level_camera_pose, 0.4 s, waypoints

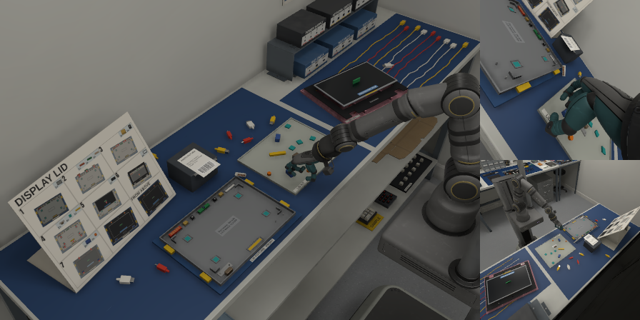R 183 1094 1095, 1 100 -1, -89 1 45, 18, tips 14 18 91, 14 61 92, 5 37 62. Base. Camera 1169, 0 68 73, 100 0 0
R546773524501600499411501545018t500500500i500500500m500500500 B500500500

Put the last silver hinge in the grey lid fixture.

R546773540501600500400501501019t500499500
